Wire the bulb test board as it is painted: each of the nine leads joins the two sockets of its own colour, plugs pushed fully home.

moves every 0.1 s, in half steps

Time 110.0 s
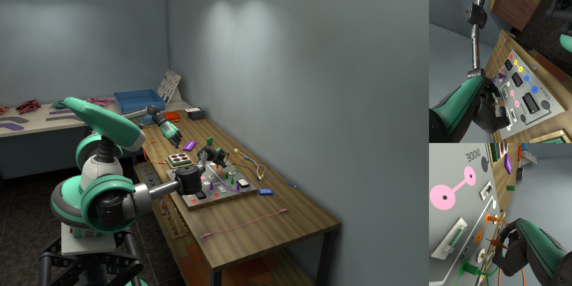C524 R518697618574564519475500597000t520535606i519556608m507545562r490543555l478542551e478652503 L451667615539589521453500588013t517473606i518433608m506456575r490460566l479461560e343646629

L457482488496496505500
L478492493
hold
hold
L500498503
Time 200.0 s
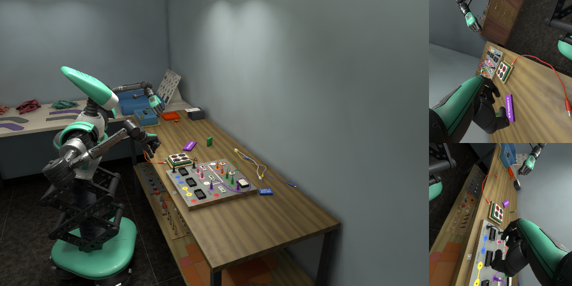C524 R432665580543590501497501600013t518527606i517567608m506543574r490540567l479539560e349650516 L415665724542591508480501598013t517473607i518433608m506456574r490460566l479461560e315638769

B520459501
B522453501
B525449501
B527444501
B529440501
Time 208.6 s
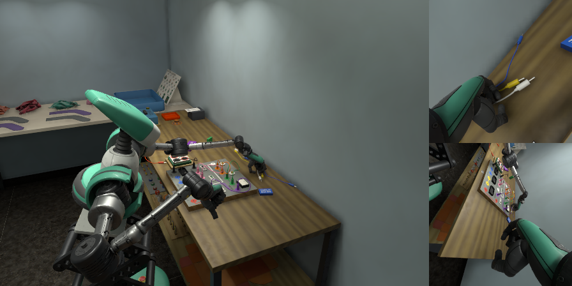C524 R504665471542591501496500600013t518527606i517567608m506543574r490540567l479539560e424650404 L564716628501600500400501492004t517467606i518440607m506456574r490460566l479461560e455675629

Lt500497500
Lt500497500i500505500
Lt500497500
Lt500497500i500505501
hold
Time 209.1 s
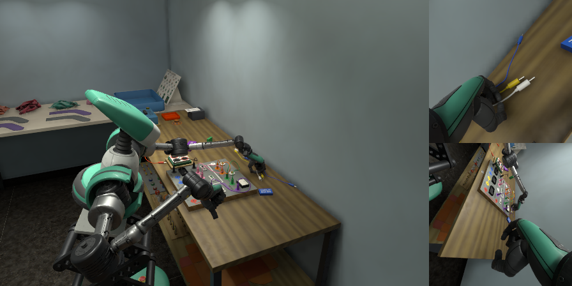C524 R504665471542591501496500600013t518527606i517567608m506543574r490540567l479539560e424650404 L564716628501600500400501492000t517463607i519445608m506457574r490460566l479461560e455675629

L497506500t500497500i500505500
Lt500496500i501505499
Li501505499
Lt500496500
Lt500500499i500501499
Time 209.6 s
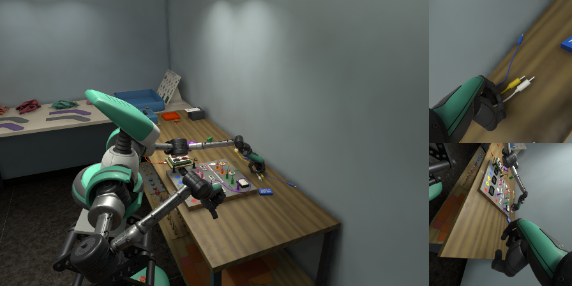C524 R504665471542591501496500600013t518527606i517567608m506543574r490540567l479539560e424650404 L564716628501600500400501492000t517460607i519448609m506456574r490460566l479461560e455675629

Lt500496497i500504497r500500499l500500499
Lt501493496i501507496m500500497r500500497l500500497
Lt501491495i502509495
Lm500500497r500500497l501500497
L496506502501496498500m500500497r500500497
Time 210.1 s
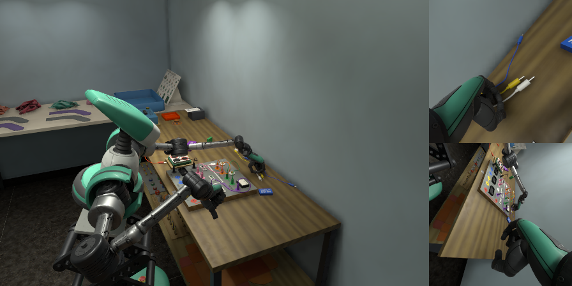C524 R504665471542591501496500600013t518527606i517567608m506543574r490540567l479539560e424650404 L564716628501600500400501492000t517460607i519448608m506456571r490460562l479461556e455675629

L492506504502492494500m500500497r500500497l501499498
L490506507503488490500m500500497r500500497l500500498
L487506508502486487500m500500497r500500497l500500498
L483504510501488488500m500500497l500500498
L479504512m500500497r500499498l500499498
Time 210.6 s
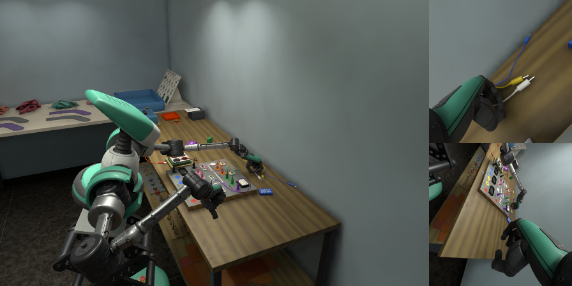C524 R504665471542591502496500600013t518527606i517567608m506543574r490540567l479539560e424650404 L561716629510599502402511483000t517460607i519448608m506456566r490460558l479460553e448679634

L475504516m500500497
L472504517500498500500m500499498r499499498l500499499
L471504518r499499499l500499499
L472504517m500499499
L482504511r500498499l500499499
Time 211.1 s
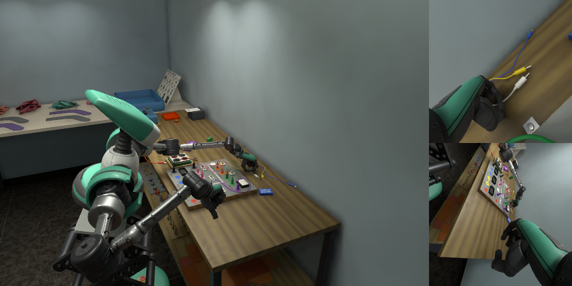C524 R504665471542591501496500600013t518527606i517567608m506543574r490540567l479539560e424650404 L555716633511599502402511482000t517460607i519448608m506455563r490458557l478459551e442680639

hold
L499504502
L499504502
L498504503
L493504512502496501500
L486504525500492503500
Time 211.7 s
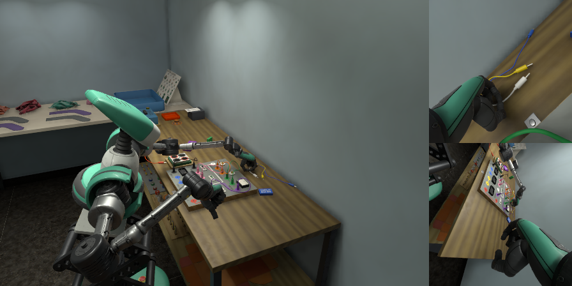C524 R504665471542591501496500600013t518527606i517567608m506543574r490540567l479539560e424650404 L554716635510599502403511480000t517460607i519448608m506455562r490457556l478458551e441680640

L481504536499484502500
L476504542499478502500
L474504545500476503500
L474502545500474503500
L475502546500474503500
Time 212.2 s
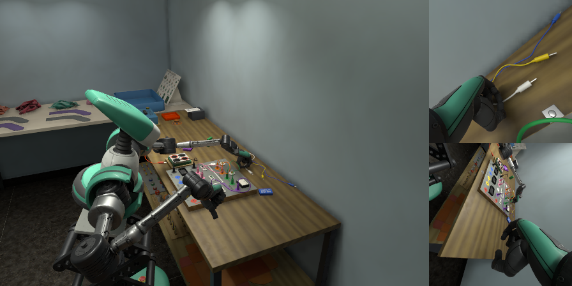C524 R504665471542591501496500600013t518527606i517567608m506543574r490540567l479539560e424650404 L548716645508600503408509461000t517460607i519448608m506455562r490457556l478458551e437680643

L476502545499474504500
L477502540498480503500
L480502533499486502500
L487502520500492500500
hold
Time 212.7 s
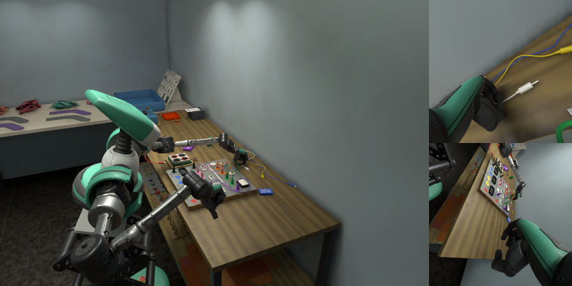C524 R504665471542591501496500600013t518527606i517567608m506543574r490540567l479539560e424650404 L544716653506600503414507450000t517460607i519448608m506455562r490457556l478458551e434679645

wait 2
L500500500t501492496i501507496m500500501l500500501
Lt500499498i500499498m500499503r500501504l501502502
Lt500508499i499490499m500501506r500504505l500501504
L500498500t500511499i498486500m500501507r500502508l500502505
L500486500t500512501r500501506
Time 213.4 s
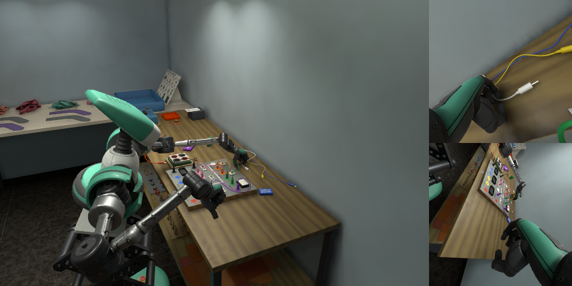C524 R504665471542591501496500600013t518527606i517567608m506543574r490540567l479539560e424650404 L543716653506600503414507449007t517469605i518436608m506456569r490460563l478460556e434679645

L502474497496502499500l500500502
L503472492488502496500t500503501m500501504r500500502l501500502
L505478486479504492500e494492505
L510488480473506490500l501500502e491496506
L514492475470506487500
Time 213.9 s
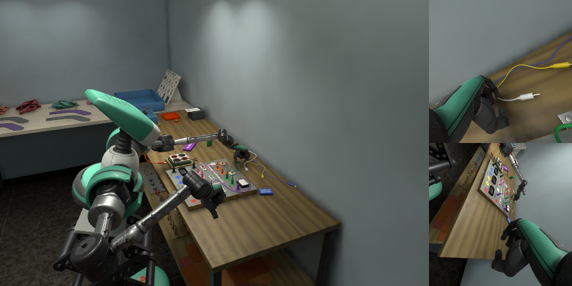C524 R504665471542591501496500600013t518527606i517567608m506543574r490540567l479539560e423650404 L545711650511599490413505451013t517473607i517433608m506457574r490460566l479461558e433677646

L513496472467506488500l500500501
L513494472467506488500t500499500
L514494475471504488500
L512496477474504491500
L510496480480502493500
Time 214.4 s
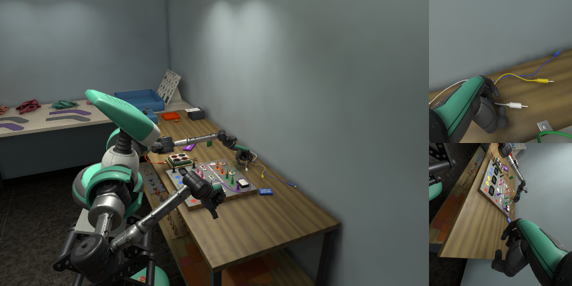C524 R504665471542591501496500600013t518527606i517567608m506543574r490540567l479539560e424650404 L549710642520590462411500455012t517472607i517433608m506457574r490460566l479461559e433680645

L508498483486502495500
L504498488
hold
hold
L500500500
hold
hold
L500500500
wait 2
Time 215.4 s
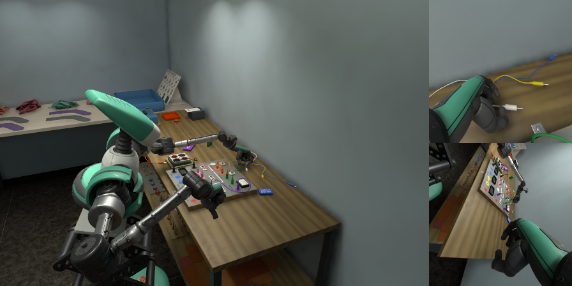C524 R504665471542591501496500600013t518527606i517567608m506543574r490540567l479539560e424650404 L550710639521588458411500455012t517472607i517433608m506457574r490460566l479461559e433681644

L500500497498506499500
L499500494498512499500
L499500494500520500500
L500498493500526500500
L502498491500532500500
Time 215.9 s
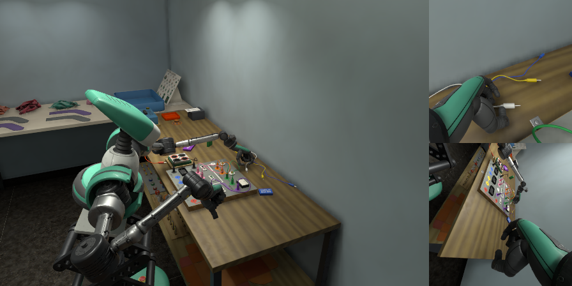C524 R504665471542591501496500600013t518527606i517567608m506543574r490540567l479539560e424650404 L550710638515588455405500470012t517472607i517433608m506457574r490460566l479461559e435681643

L503500490500536500500
L502500491500536500500
L500498490500532500500
L500498493500524500500
L499498494500516500500
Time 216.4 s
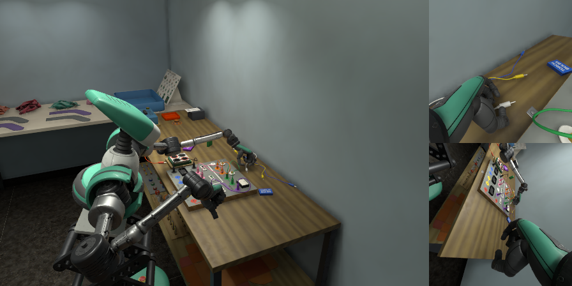C524 R504665471542591501496500600013t518527606i517567608m506543574r490540567l479539560e424650404 L550710635502588453400500496012t517472607i517433608m506457574r490460566l479461559e443679639

L500500497500508500500
L500498500
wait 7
L499500502
hold
hold
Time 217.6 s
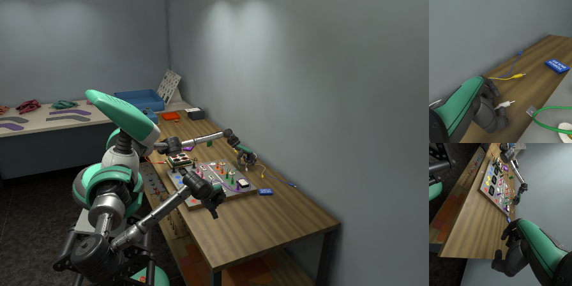C524 R504665471542591501496500600013t518527606i517567608m506543574r490540567l479539560e424650404 L550710635501588453400500498012t517472607i517433608m506457574r490460566l479461559e444678638

hold
L497512500500502500500
L496526499500504500500
L497530498
L498524499500502500500
L500520500
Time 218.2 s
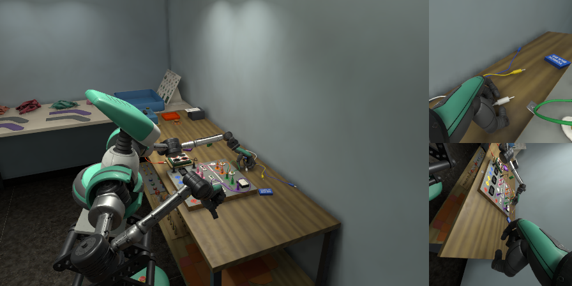C524 R504665471542591501496500600013t518527606i517567608m506543574r490540567l479539560e424650404 L549715635500588453400500500012t517472607i517433608m506457574r490460566l479461559e444680638

L500516500
L500510500
hold
hold
Lt499501500
Lt500498500i501503500
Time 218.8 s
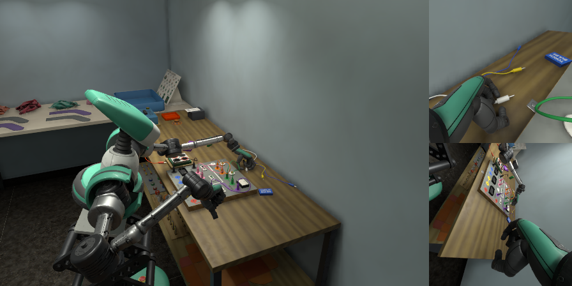C524 R504665471542591501496500600013t518527606i517567608m506543574r490540567l479539560e424650404 L549716635500588453400501501012t518473606i517433607m506457574r490460566l479461559e444680637

Lt500496500i501505500
hold
Lt499496500i500505500
Li500504500
Li500504500
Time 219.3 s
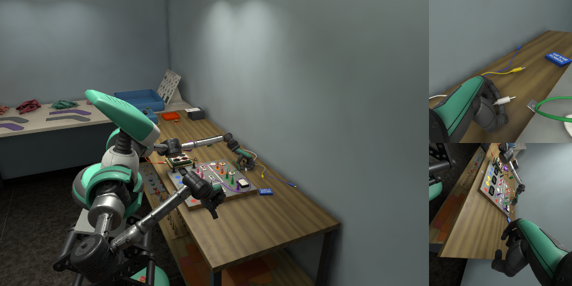C524 R504665471542591501496500600013t518527606i517567608m506543574r490540567l479539560e424650404 L549717635500588453400501500004t518468606i518440607m506457574r490460566l479461559e444680637

Lt499498501i500504501
Lt499497501i500504501
Lt500496500i501505500
Lt500497498i501503498
Lt501490495i502509494m500500498r500500497l500500498
Lt501484491i503515490m500500497
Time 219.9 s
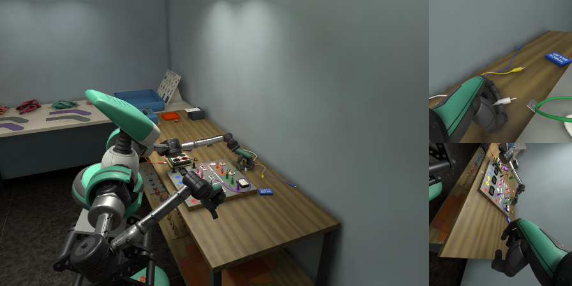C524 R504665471542591501496500600013t518527606i517567608m506543574r490540567l479539560e424650404 L549717635500588453400500500000t518466606i519444607m506457573r490460565l478461559e444680637

Lt502483490i503516489m500500497r500500497l501500497
Lt502482490i504517490m500500497r500500497
Lm500500497r500500497l501499498
Li504517490m500500497r500500497l500499498
Lm500500497r500500497l500500498
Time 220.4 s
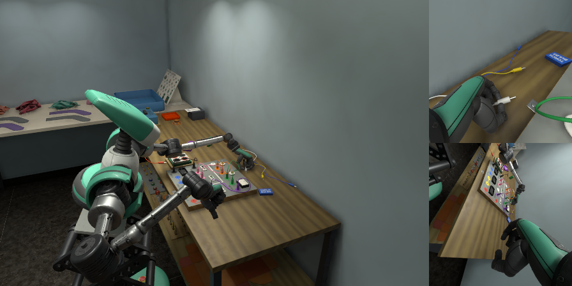C524 R504665471542591501496500600013t518527606i517567608m506543574r490540567l479539560e424650404 L549717635500588453400501501000t518465606i519444607m506457568r490460560l479460555e444680637

Lm500500497l500500498
Rt500499500i500501500 Lm500500497r500499498l500499498
Rt499493501i499506500 L499492502
Rt499492502i499507500 L499474502m500499498r500499498l500499498
Rt499494500 L496446505500500497500r500499499
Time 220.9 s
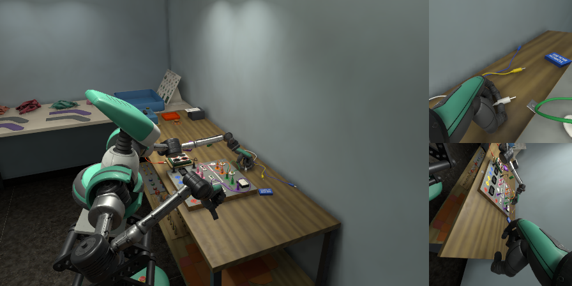C524 R504665471542591501496500600021t517521607i517572608m506543574r490540567l479539560e424651404 L549715635500588453400500501000t518465606i519445608m506456564r490459557l478459552e444680637

L494420508500500490500t501487492i503512492m500499498r500499499l500499499
L488410516500498480500t501491495i502508495m500499498r499499499l500499499
L484412525498496469500t500492496m500499499r499499499e450498537
L479420534499496462500t501490495i502509495r500499499e438504539
L477424538501496458500t501488494i501511494e439506531
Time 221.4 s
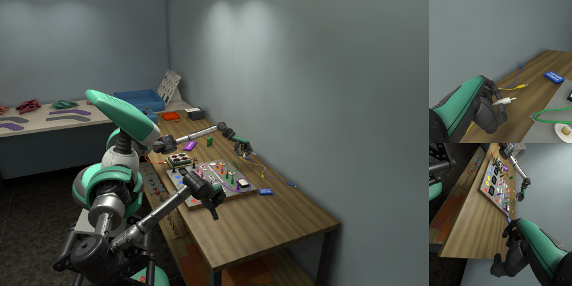C524 R504665471542591502496500600025t517519607i516574608m506543574r490540567l479539560e424651404 L547694641519586453402521498001t518465606i520444608m506455562r490458556l478457550e435678645

L476428539501496458500t502486492i502513492r500499500
L474428541500496460500t502484491i502514490l500501501
L475430544502496461500t502483490i502516489
L478428543503498460500t503482489i504516489m500500501
L476428542503498460500t502483490i503515490
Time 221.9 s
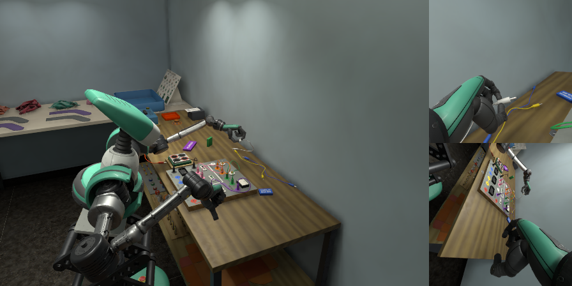C524 R504665471542591501496500600025t517519607i516574608m506543574r490540567l479539560e423650404 L542675652550574456416554495001t518465606i519444608m506455562r490457556l478458551e422680649

L474430541501496458500t502482489i503516489
L476430542503496460500
L476430542503496460500
L477428540503496460500t502482490
L478428539503496460500t502483490
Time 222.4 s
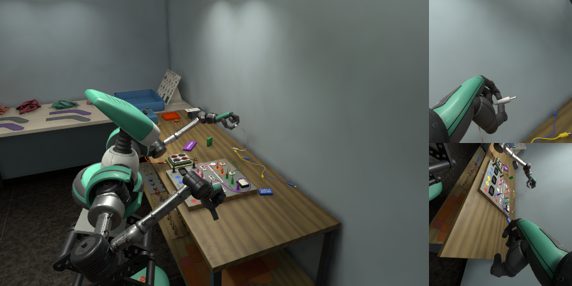C524 R504665471542591501496500600025t517519607i516574608m506543574r490540567l479539560e423650404 L536656663575552460441580494000t518465606i519444608m506455563r490457556l478458551e420686648

L483430532504496465500t502482490
L488436523503498470500t502484491i503515490e519504492
L492448514502498477500t502489494i502511493m500500499l501499499
L494460508502498484500t501492496i501508496
L498466503501498488500
